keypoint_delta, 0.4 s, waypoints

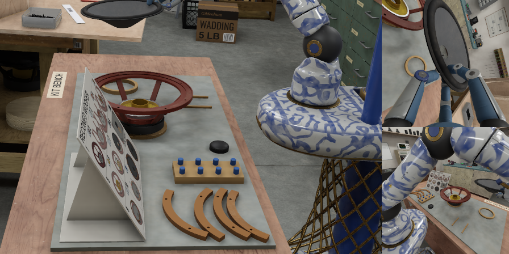R -92 505 1960, -73 43 -53, -68 -45 58, 0, tips 0 -4 146, 9 6 146, -6 4 146. Base. Camera 796, 3 43 90, 100 -7 0

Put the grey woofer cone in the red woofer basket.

R513433441520508481490489503t500520487i475485481m525486479 B500500500
